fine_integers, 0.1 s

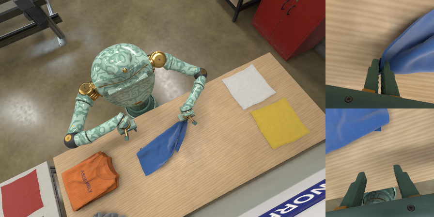R 379 -122 1013, 9 0 -100, -1 -100 0, 50. L 437 259 881, 0 1 -100, -1 -100 -1, 6. Base. Camera 782 34 2189, -36 8 -93, 44 89 -9
37871,-12216,101267,31364,-207,1448,4969,43725,25860,88149,-31355,148,43,604,0,0,0

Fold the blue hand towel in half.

37826,-12282,101282,31373,-209,1456,4969,43683,25803,88201,-31345,166,35,692,-370,4693,0
